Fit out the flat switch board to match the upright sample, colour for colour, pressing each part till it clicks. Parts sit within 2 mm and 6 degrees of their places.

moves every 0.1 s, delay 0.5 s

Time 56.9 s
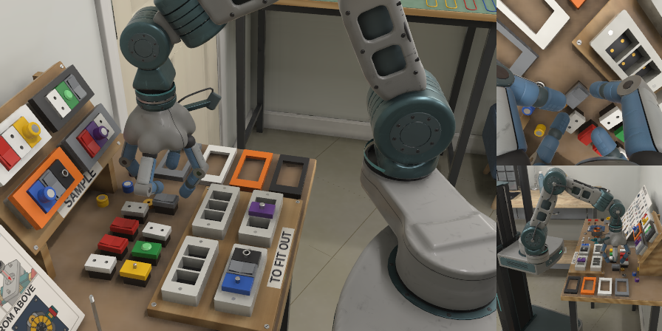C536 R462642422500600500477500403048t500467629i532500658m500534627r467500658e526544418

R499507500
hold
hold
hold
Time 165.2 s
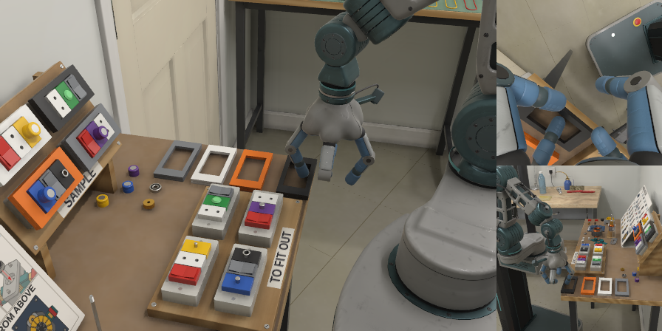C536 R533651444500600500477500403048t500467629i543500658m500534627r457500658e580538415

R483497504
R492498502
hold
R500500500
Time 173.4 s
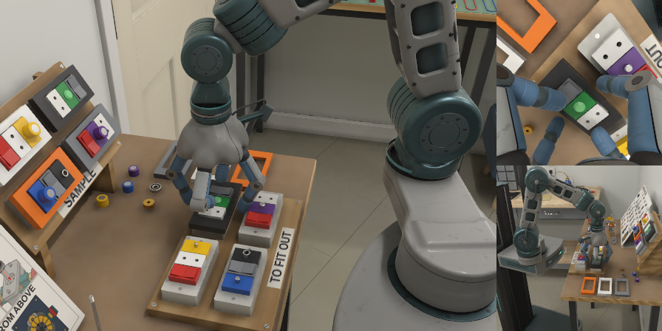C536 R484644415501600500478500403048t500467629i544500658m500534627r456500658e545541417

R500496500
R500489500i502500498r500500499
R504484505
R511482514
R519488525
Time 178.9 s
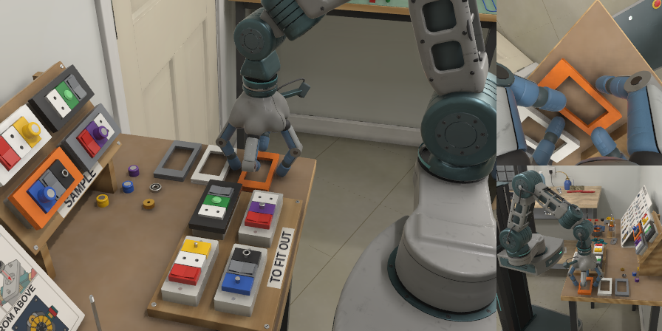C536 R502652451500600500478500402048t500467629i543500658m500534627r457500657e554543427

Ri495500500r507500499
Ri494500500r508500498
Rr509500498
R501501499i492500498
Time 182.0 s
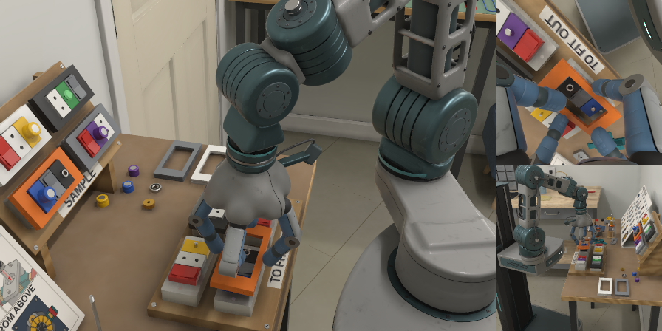C536 R495636378494600506477505403048t500467629i537500659m500534627r463500658e553539410

R500506500
R500512501499500500500
R500512501
R500507501
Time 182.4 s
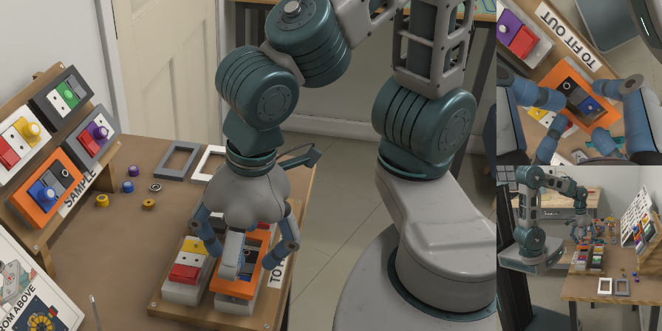C536 R495636377494600506477504403048t500467629i537500659m500534627r463500658e552539410

R500503501
R499501502500500499500
R498501502498500498500
R498502501497500496500
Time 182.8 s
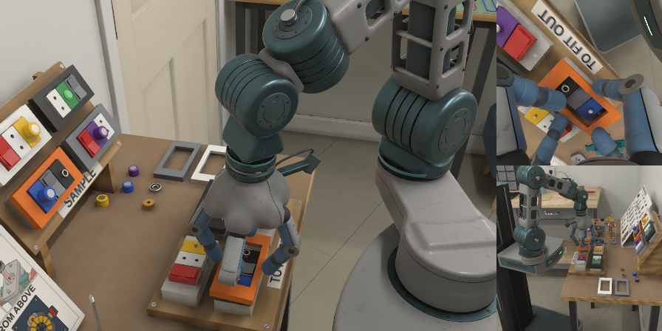C536 R495639377494600505477503403048t500467629i537500659m500534627r463500658e551540409

R499504501496500496500
R499505500497500497500
R500503500498500498500
hold
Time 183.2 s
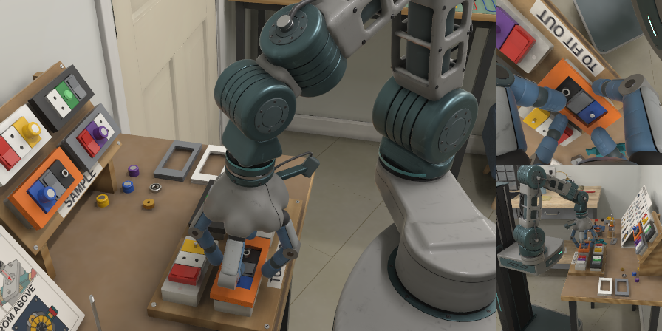C536 R495641378495600505477503403048t500467629i537500659m500534627r463500658e551540409

hold
hold
R500505500i488500497r511500498
R500509500i484500496r513500498
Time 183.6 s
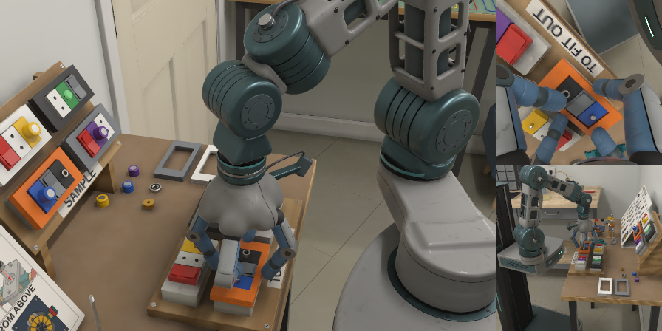C536 R495642378500600500477500403048t500467629i537500659m500534627r464500658e549540409

R500508500
R500504500i483500495r514500497
R500501500i482500494r516500495
R500499500r518500494
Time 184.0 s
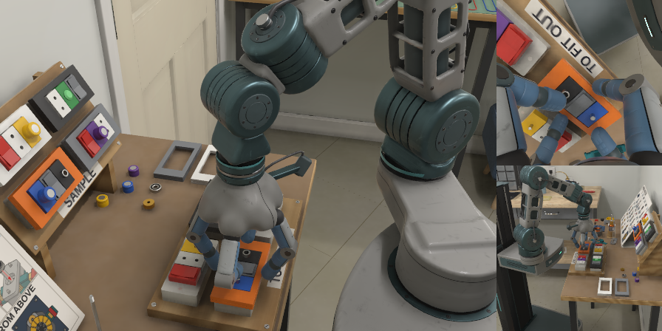C536 R495643378500600499477500403048t500467629i537500659m500534627r464500658e548540409

R500499500
hold
hold
Ri512500500r492500500
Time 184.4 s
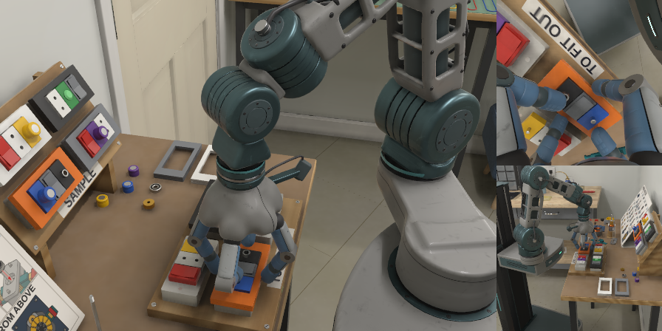C536 R495644378500600499477500403048t500467629i536500659m500534627r464500659e547541408

Ri511500500r488500500
Ri511500499r488500500
Rr493500500
Ri499500500r497500499
Ri496500500r499500500
Rr501500500
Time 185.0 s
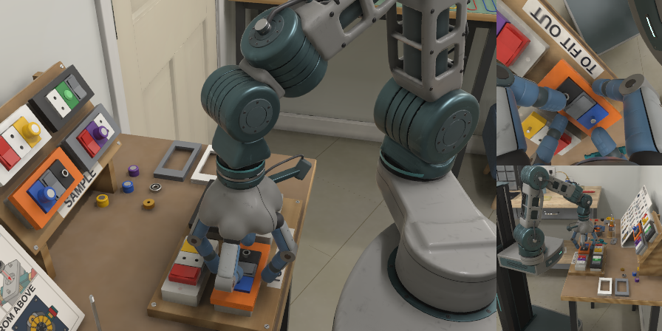C536 R495644378501600500477500403048t500467629i539500659m500534627r462500659e548540409

Rr502500501
Rr503500501
hold
Rr500500499
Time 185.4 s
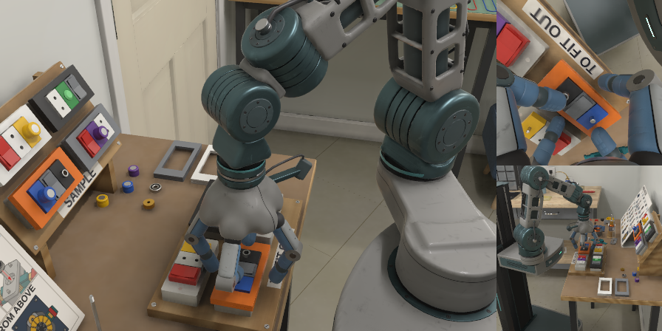C536 R495644378501600500477500403048t500467629i546500658m500534627r457500658e548540409

hold
Rr498500499
R500495501
R500487503
R499483514
R499485531
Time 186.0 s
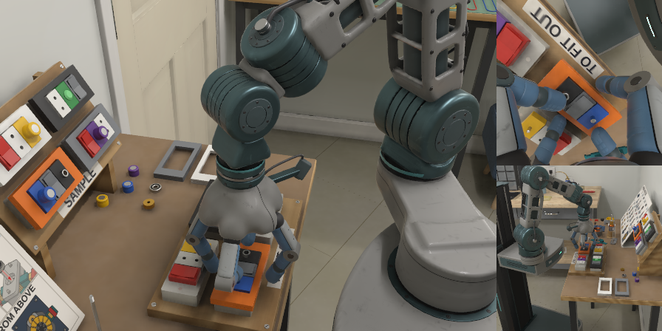C536 R495644378501600500477500403048t500467629i543500658m500534627r459500659e548540409

R499490546
R499495554
R499499557
R499500557
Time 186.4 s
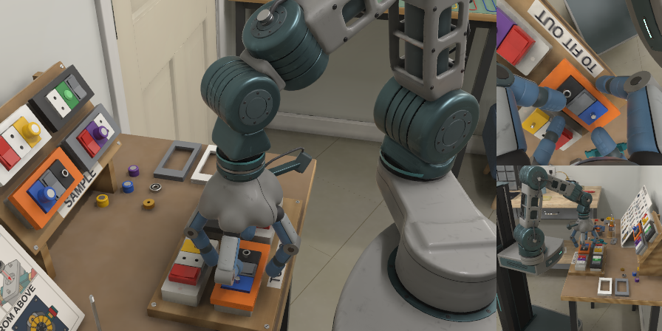C536 R495640379500600499477499403048t500467629i543500658m500534627r458500658e549540409

R499500557
R498500558
R498500558
R498500558
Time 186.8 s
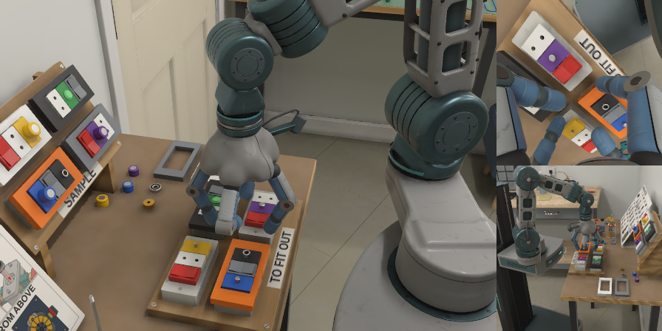C536 R494637398501600499477499403048t500467629i543500658m500534627r458500658e556539414

R499501557502500501500
R499504557
R499512548
R498524534
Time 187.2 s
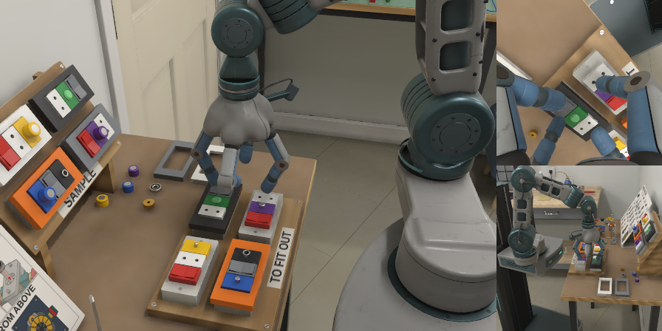C536 R494637422501600499477499403048t500467629i543500658m500534627r458500658e558539417

R499528518
R499523507
R499515501
hold
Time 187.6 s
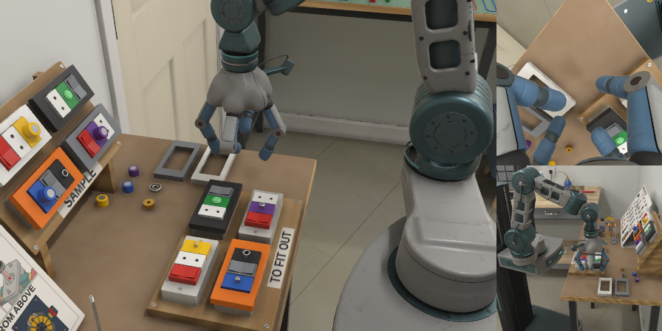C536 R493638446500600499478499403048t500467629i543500658m500534627r458500658e555541423

hold
hold
hold
R500504500
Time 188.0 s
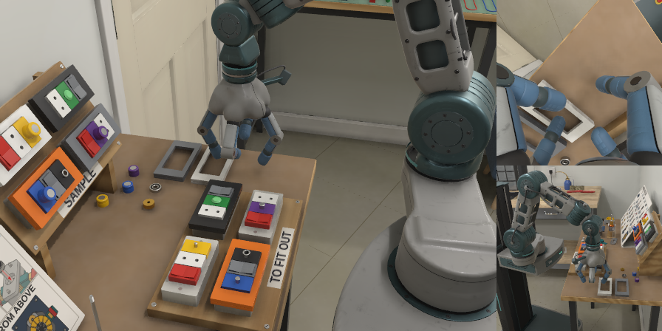C536 R493648453500600500477500403048t500467629i543500658m500534627r458500658e548544428

R501508499
R501509499
R501507500
R504504499
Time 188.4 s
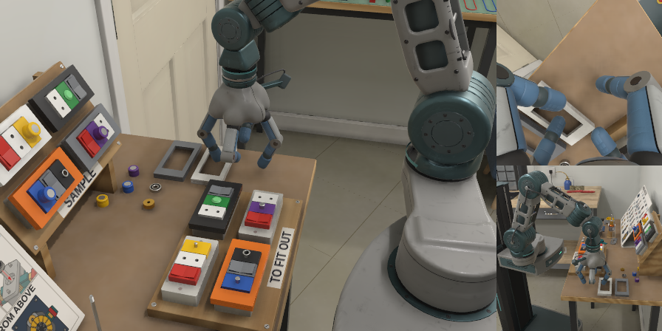C536 R493649453500600500477500403048t500467629i543500658m500534627r458500658e548544428

R509501498
R511499497
R509499498
R505499499
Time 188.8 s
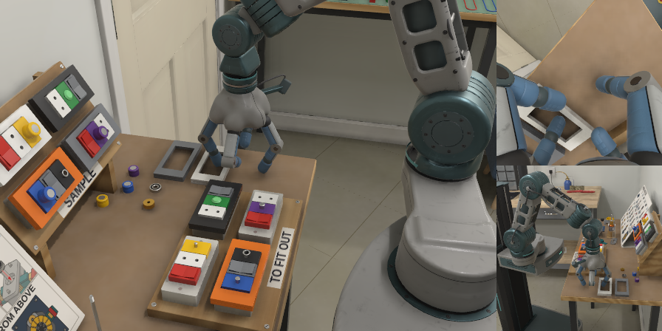C536 R493652453500600500477500403048t500467629i543500658m500534627r458500658e547545428

R502497500
R500492500
R498488500
R492489502
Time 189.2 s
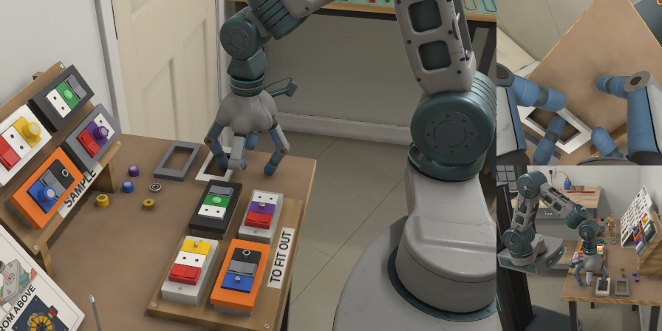C536 R496652452500600500477500403048t500467629i543500658m500534627r457500658e549544428

R485493504
R477496506
R472496506
R475496505
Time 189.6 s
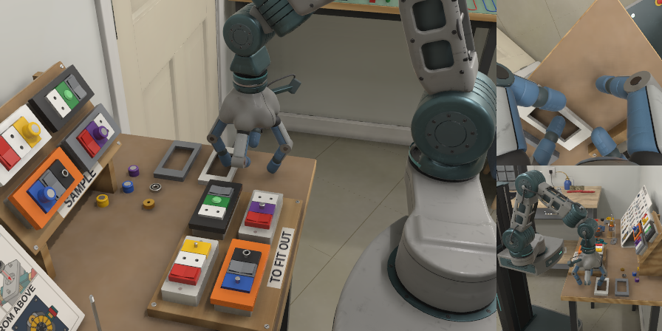C536 R497650452500600500477500403048t500467629i543500658m500534627r457500658e551543427

R483497503
R492499502
R498500501
hold
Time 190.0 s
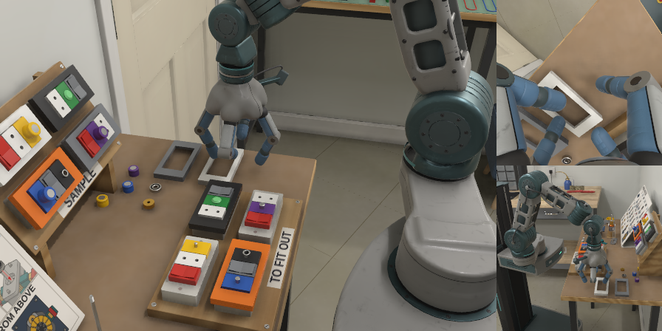C536 R490647454500600500477500403048t500467629i543500658m500534627r457500658e547544428

hold
hold
R500506500e500505502
R500513500500501500500
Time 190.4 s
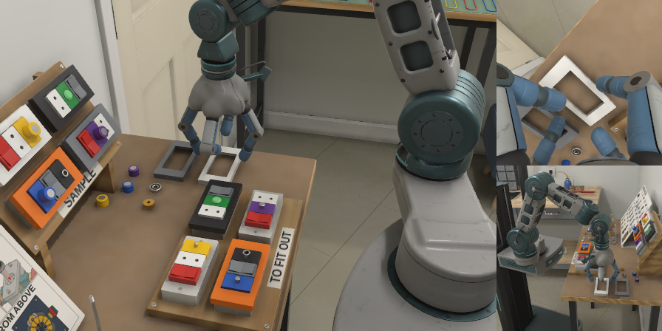C536 R484646455500600500477500403048t500467629i543500658m500534627r457500658e541545429

R501516500
R500514500
R500509500
R500503500
hold
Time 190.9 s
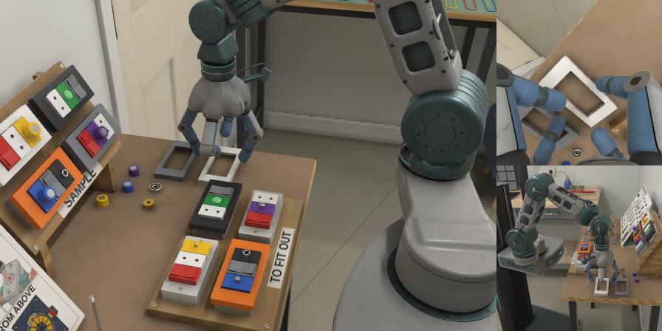C536 R484648455500600500477500403048t500467629i543500658m500534627r457500658e541546429

hold
Ri494500500r505500500
hold
Rr505500500
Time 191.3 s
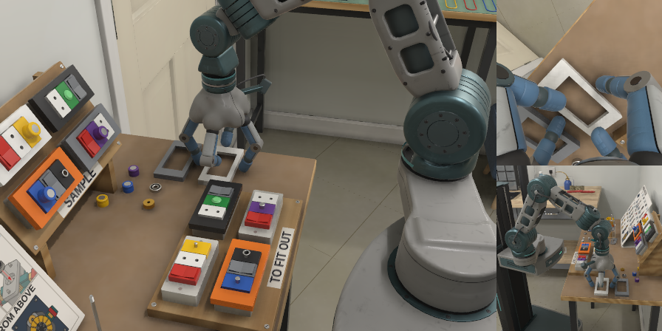C536 R484652455500600500476500403048t500467629i543500658m500534627r457500658e539548431

Ri494500500r506500500
Ri494500500r506500500
hold
Ri493500499r507500499
Ri491500498r508500498
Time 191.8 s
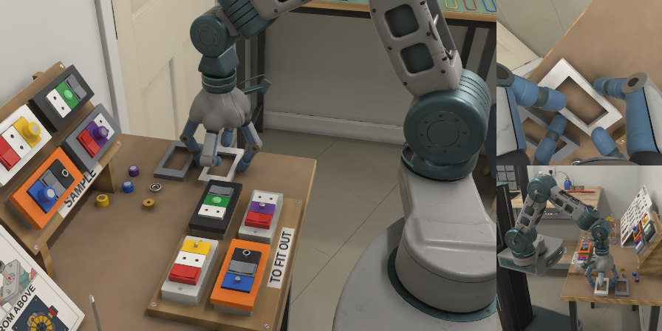C536 R484652455500600500477500403048t500467629i539500658m500534627r461500658e539548431

Rr509500497
hold
Ri491500497
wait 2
R500491500
R500481499
R499467494
R498460485500500499500
R496468469500500498500
R494481454500499498500
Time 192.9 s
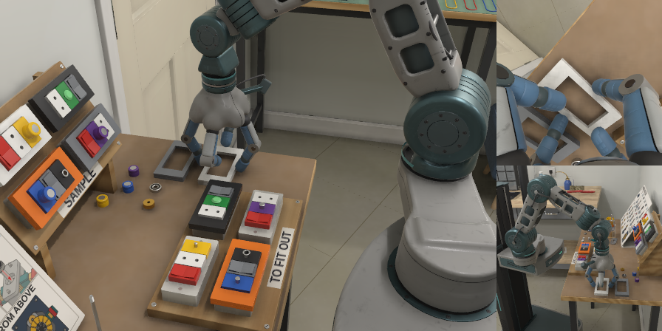C536 R484652455500600500477500403048t500467629i537500659m500534627r463500659e539548430

R493493445500499497500
R493498444
R494500444500500498500
R494500444500500498500
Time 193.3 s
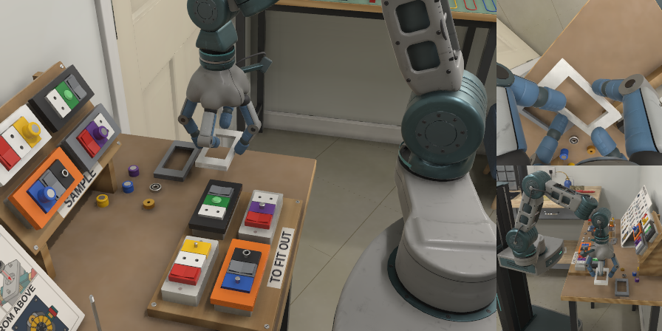C536 R483638451500600501476501403048t500467629i537500659m500534627r463500659e544544427

R493500443500500498500
R493500443500500498500
R493499444500499498500
R493500445500499498500
